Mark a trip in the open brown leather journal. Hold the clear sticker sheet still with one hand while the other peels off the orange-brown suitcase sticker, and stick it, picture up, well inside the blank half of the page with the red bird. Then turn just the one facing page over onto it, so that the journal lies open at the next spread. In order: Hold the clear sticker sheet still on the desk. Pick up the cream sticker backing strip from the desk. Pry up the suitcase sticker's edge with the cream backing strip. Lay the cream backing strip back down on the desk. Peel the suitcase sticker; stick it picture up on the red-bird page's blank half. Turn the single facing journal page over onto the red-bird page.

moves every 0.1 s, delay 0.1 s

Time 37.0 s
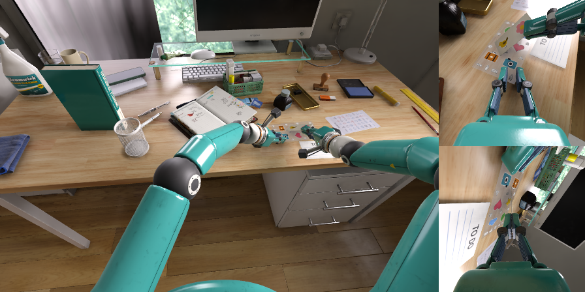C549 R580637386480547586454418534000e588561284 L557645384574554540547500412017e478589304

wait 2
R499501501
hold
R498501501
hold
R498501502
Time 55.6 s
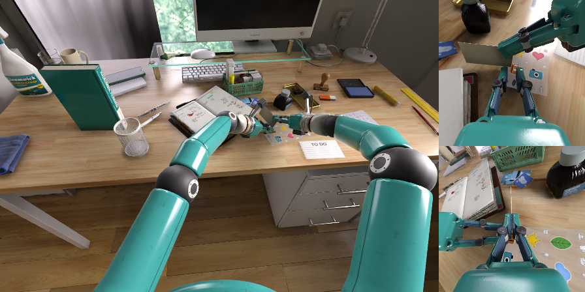C549 R556638403443547567582534546000e581578300 L547644396574553542550500413017e476601306

R500498498 L503499500
L506499501
L508500503
L506500502e517543495
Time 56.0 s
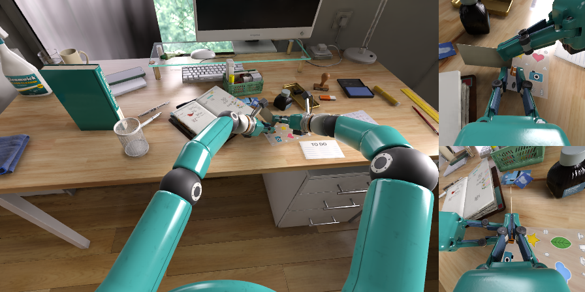C549 R556638403443547567582534546000e581578300 L549644396574553542550500413017e477603306

R500498500 Le511531496
L500499499
hold
L500499500
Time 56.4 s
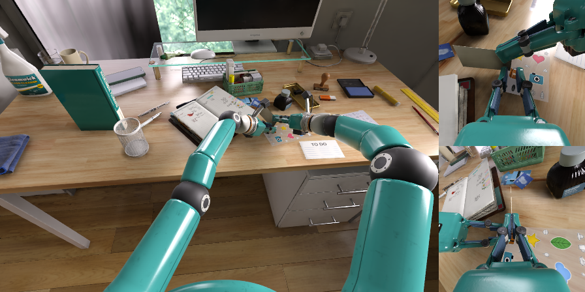C549 R556638403443547567582534546000e581578300 L550645397574553542550500413017e481615305

hold
hold
hold
hold
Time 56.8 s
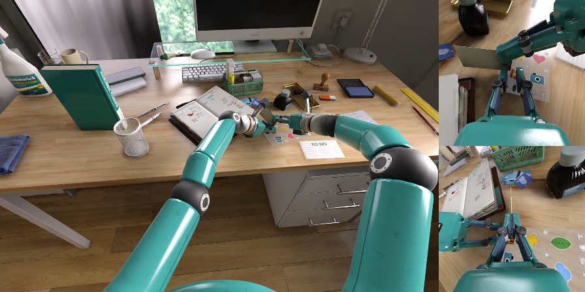C549 R556638403443547567582534546000e581578300 L550645397574553542550500413017e481614305

hold
L501500499e503507498
hold
hold
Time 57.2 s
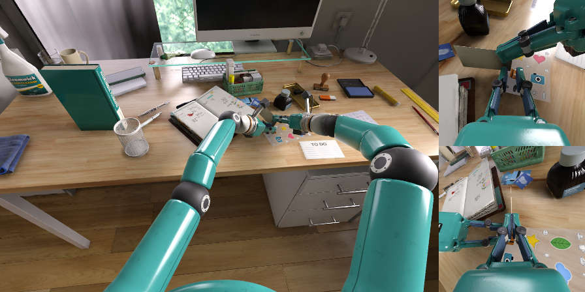C549 R556638403443547567582534546000e581578300 L550645397574553542550500413017e481615305

hold
R501499499 L503498501500498500500e495478503
R501499498 L503498500501496500500
L503499499501495499500
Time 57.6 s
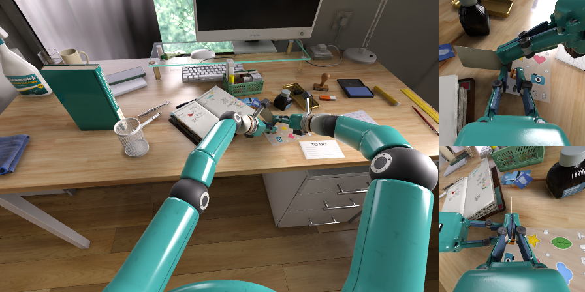C549 R556638403443547567582534546000e581578300 L551645397573553544551500414017e481613305

L502499499501495499500
R500498499
hold
L501499499
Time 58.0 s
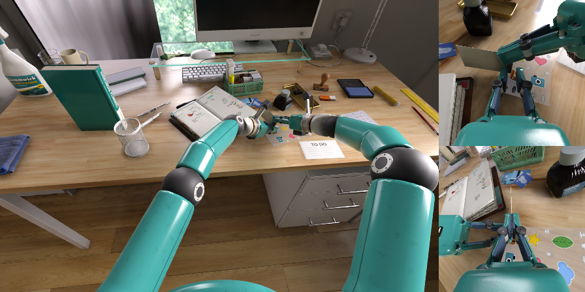C549 R556638403443547567582534546000e582578300 L551645397571552548556500417017e479602306

L501499499500500500492
L501499499500500500492
L500499500500500500492
L500499500500500500494
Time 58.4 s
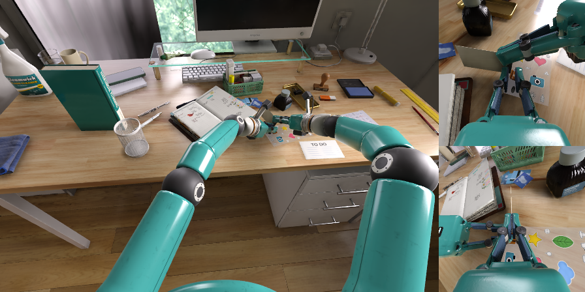C549 R556638403443547567582534546000e582578300 L552645397571552548556500417008e479602306

hold
hold
hold
hold
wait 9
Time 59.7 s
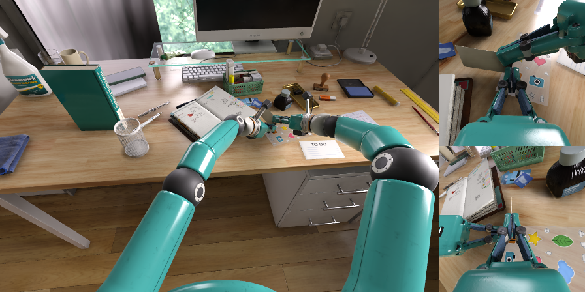C549 R556638403443547567582534546000e582578300 L552645397571552548556500417000e479602305

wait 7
L500498499
hold
hold
hold
hold
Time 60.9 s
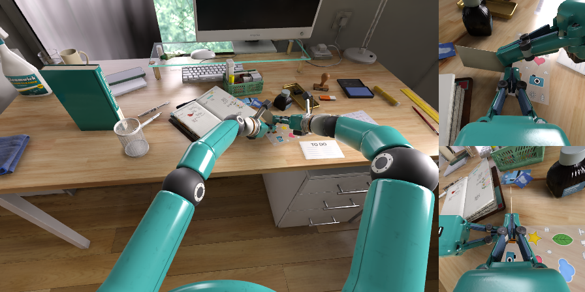C549 R556638403443547567582534546000e582578300 L552645397571552548556500417000e479602305

hold
hold
hold
hold
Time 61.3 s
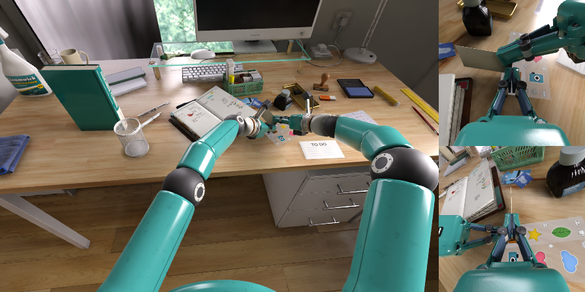C549 R556638403443547567582534546000e582578300 L552645397571552548556500417000e479602305

hold
hold
hold
hold
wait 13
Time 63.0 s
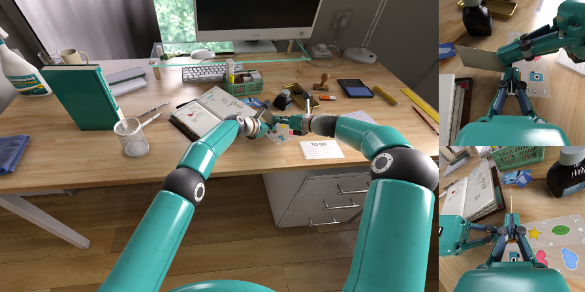C549 R556638403443547567582534546000e582578300 L552645397571552548556500417000e479602305

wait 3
R499498500
R499498502
R499498503
R499499503
R499499502
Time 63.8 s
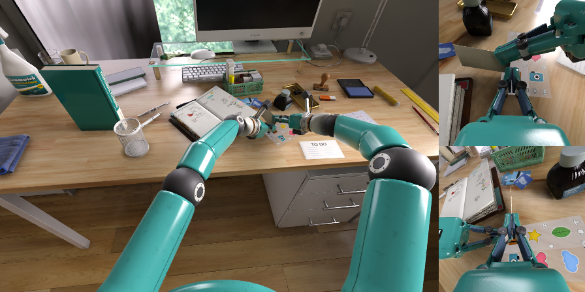C549 R556638404443547567582534546000e581578300 L552645397571552548556500417000e479602305

hold
hold
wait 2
R504495499502499498500
R509492500504498496500
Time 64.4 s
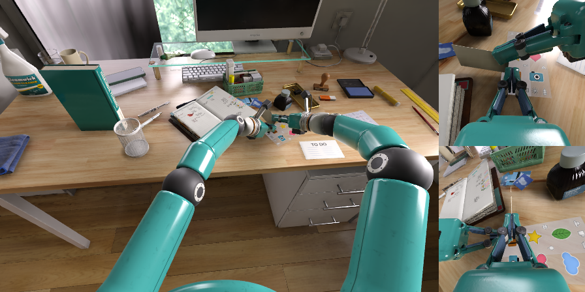C549 R556638404443547568582533547000e581579301 L552645397571552548556500417000e479602305

R514488500507497494500
R517485500509496493500
R520484498511495491500
R521485495513494490500
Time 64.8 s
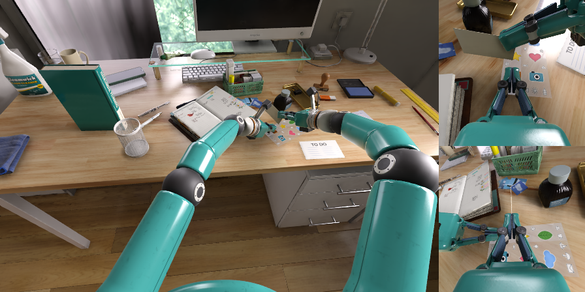C549 R562633405444545570582520553000e583578299 L552645397571552548556500417000e479602305

R519490489513494489500
R516495484513495489500
R515498481514495489500
R514498480514495489500
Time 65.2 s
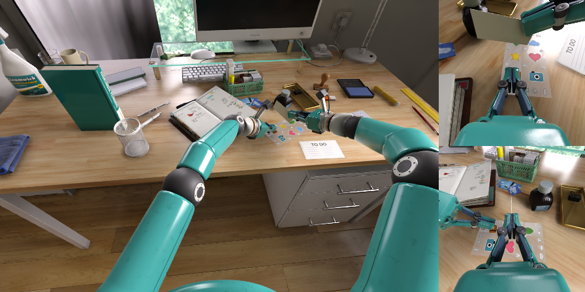C549 R570630400445540574579496561000e587575295 L552645397571552548556500417000e479602305

R514498480513495489500
R514498481513494489500
R514498481514494490500
R514499481514495490500
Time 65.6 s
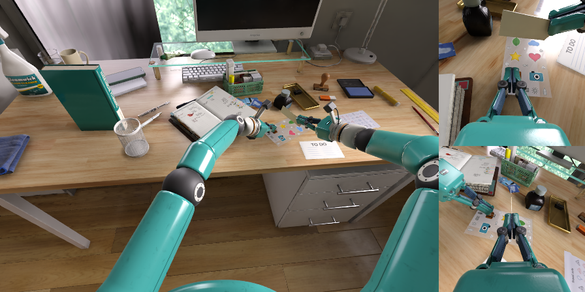C549 R576630392445534577571471564000e592571289 L552645397571552548556500417000e479602306

R513498480513495489500
R511498479513495489500
R507499477514495489500
R504501476514496489500
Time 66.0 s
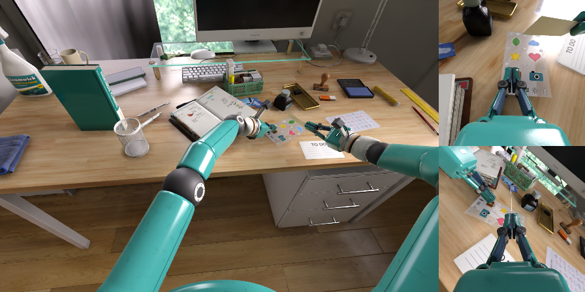C549 R581630383445526579561448560000e596569284 L552645397571552548556500417000e479602306

R499502474514497488500
R496502473514497488500
R493502472513497489500
R493503472513498489500
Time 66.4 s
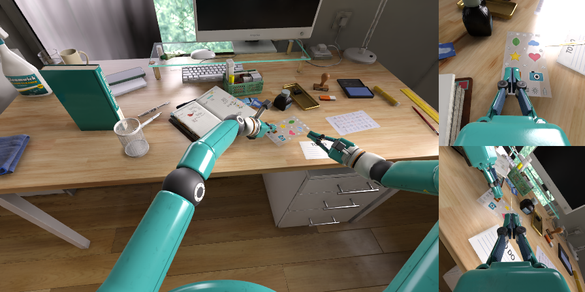C549 R581631372445519581547427549000e599566279 L552645397571552548556500417000e479602306

R493503472514498488500
R493503472514498488500
R492503472514497488500
R492504474514497489500
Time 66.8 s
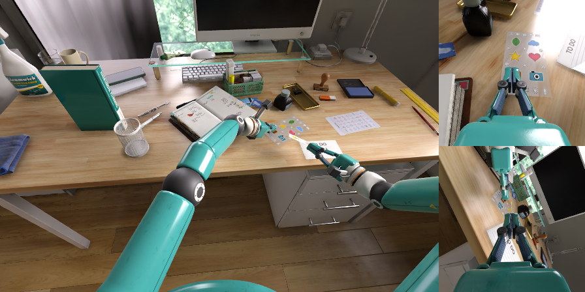C549 R578633360446512583532412534000e601564275 L552645397571552548556500417000e479602306

R491507477514497489500
R490510481514497489500
R488512487513496488500
R488514491513496488500
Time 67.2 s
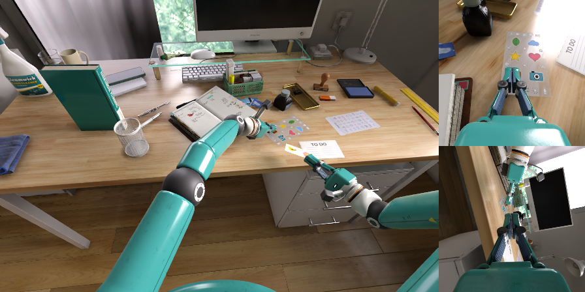C549 R574637350444504583515402515000e604567275 L552645397571552548556500417000e479602306

R489517493511496490500
R491519495509497492500
R494518497506498495500
R498516499
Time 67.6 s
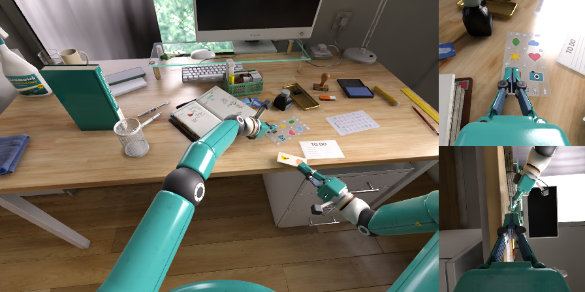C549 R569645348440500580501400501000e607575279 L552645397571552548556500417000e479602306

R500510499
R500505499
hold
hold
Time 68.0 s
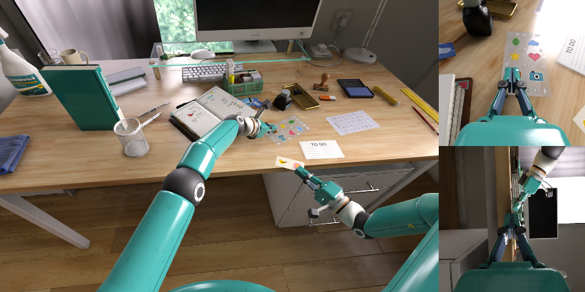C549 R569649348440499580500400499000e608581281 L552645397571552548556500417000e479602306

R500499500499500500510
hold
R500500500500500500500
hold
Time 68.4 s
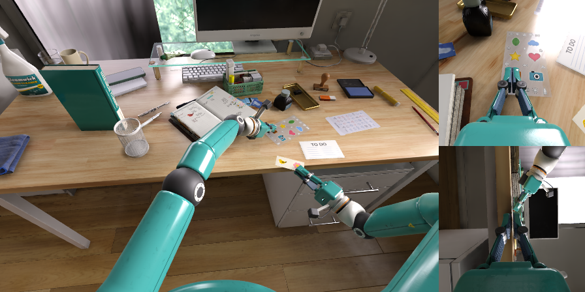C549 R569650348440500580500400500011e608580281 L552645397571552548556500417000e479602306

hold
R500498499
R501498497
R506498491
R512498483
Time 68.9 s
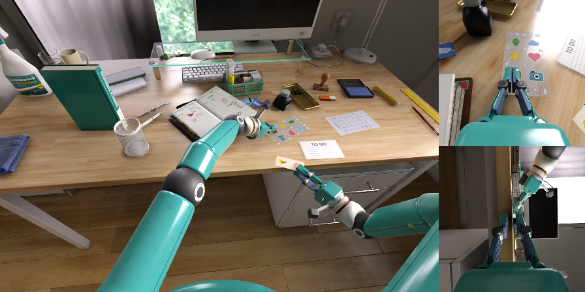C549 R569650348440500580500400500016e608581281 L552645397571552548556500417000e479602305

R516497478497499500500
R516495477493497500500
R512493482488495500500
R506491489484495500500
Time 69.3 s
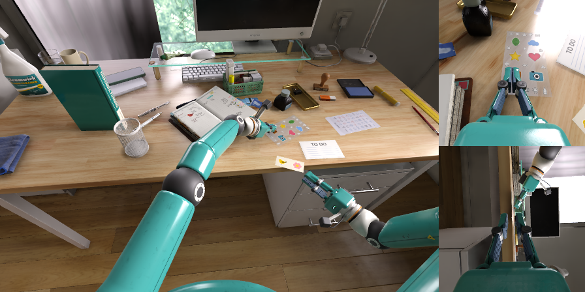C549 R575649340438504579500400505016e611577274 L552645397571552548556500417000e479602306

R502490496482496500500
R499491499482499500500
R497492502482502500500
R496493505482505501500
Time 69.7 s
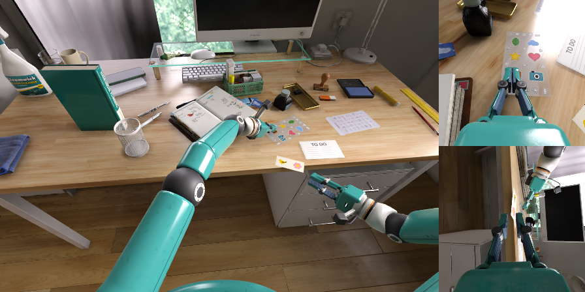C549 R576645337435525572500406533016e606563267 L552645397571552548556500417000e479602305

R495494507483506501500
R494495508483506501500
R494495508482506500500
R494494507482507500500
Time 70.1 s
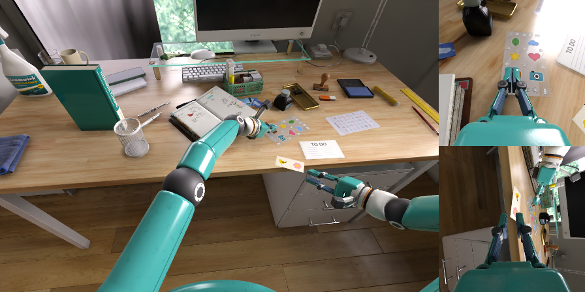C549 R574644340440540569504416553016e601557266 L552645397571552548556500417000e479602306

R494494506483507501500
R495494506483507501500
R495494507483507500500
R494494507483507501496
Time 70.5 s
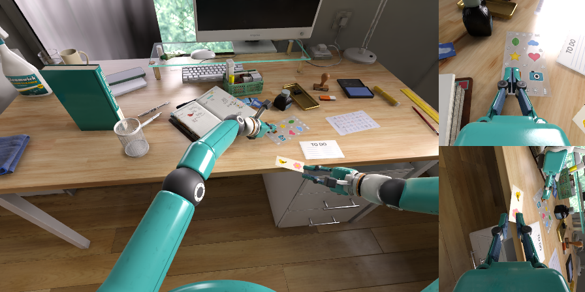C549 R572642343446557562511432573016e594550265 L552645397571552548556500417000e479602306

R494494507483507501500
R495494507483508501500
R494495508485510502500
R494496508486512503500
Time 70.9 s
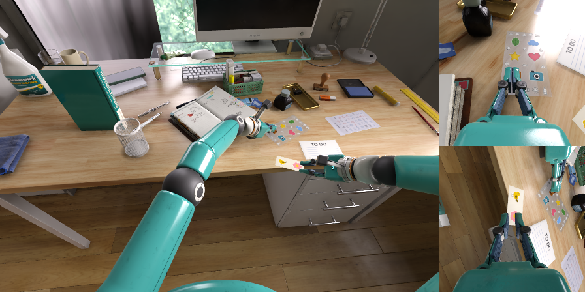C549 R570640346451571551520453586012e589548266 L552645397571552548556500417000e479602306

R495498508488514503500
R495499507491516503500
R495499506493517504500
R495499506493518504500
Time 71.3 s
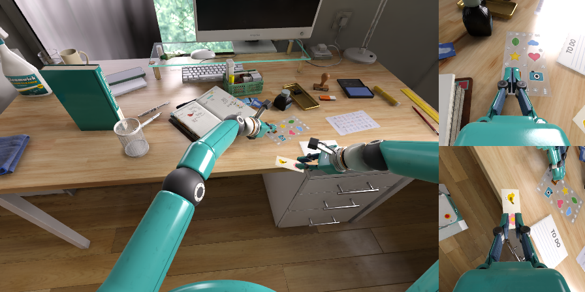C549 R567639350458578547539469587012e586547268 L552645397571552548556500417000e479602305

R496499507494517504500
R496499507494517504500
R496499507494517504500
R496499507494517504500
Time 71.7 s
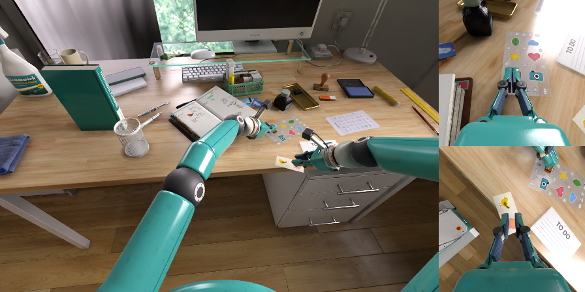C549 R565639353466580549562480576012e584546269 L552645397571552548556500417000e479602305

R496500507494518504500
R496500507493518504500
R495499507493517503500
R495500506494517503500
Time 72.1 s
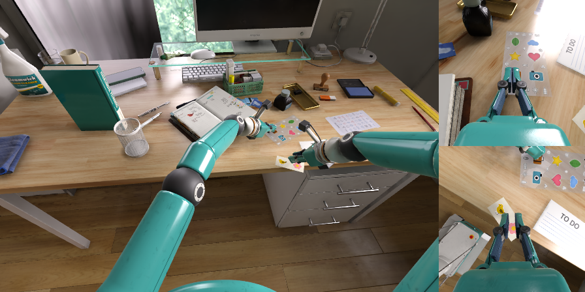C549 R564640357474583549580491559012e582547272 L552645397571552548556500417000e479602306

R496502506495516503500
R497505505495513503500
R499510502497508502500
R499512501499503501500
